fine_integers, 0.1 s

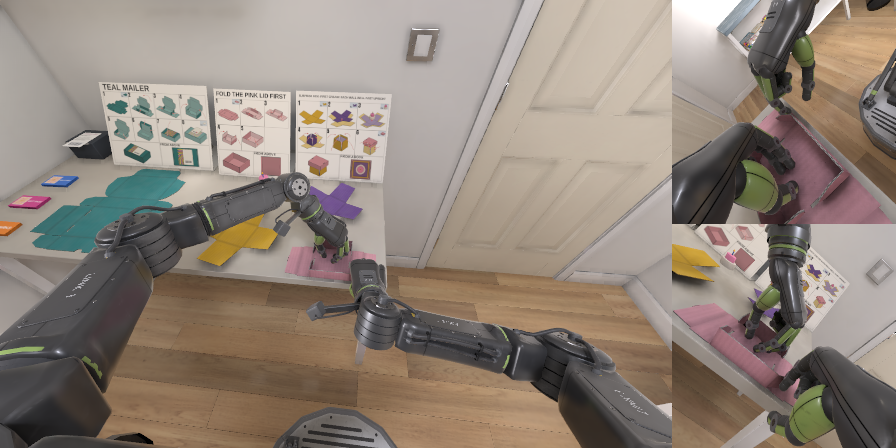R 430 -10 821, 30 3 -95, 95 8 31, 16, tips 15 25 124, 15 68 125, 7 44 74, -10 40 66, -22 39 59. L 511 69 818, 2 7 -100, 19 98 7, 13, tips 15 -32 124, 23 -60 126, 7 -61 125, -10 -40 66, -21 -39 60. Base. Head 6 46. Camera 100 8 1372, 69 7 -72, 10 -99 0
42950,-991,82119,19676,21528,3425,1625,1498,2473,12404,1534,6816,12532,660,4379,7430,-1021,4033,6602,-2166,3947,5922,51124,6871,81780,3007,31161,1165,1333,1544,-3249,12437,2349,-6041,12577,668,-6123,12510,-954,-3986,6591,-2148,-3934,5951,0,0,0,1029,8027

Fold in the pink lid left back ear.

43897,438,82420,19666,21532,3429,1635,1511,2448,12407,1434,6916,12532,657,4383,7443,-1024,4035,6619,-2141,3948,5852,51000,6990,80862,3019,31170,1339,2050,1545,-3242,12439,2554,-7450,12854,671,-6128,12513,-961,-3988,6614,-2140,-3864,5995,-3,-6,-4,1024,8028
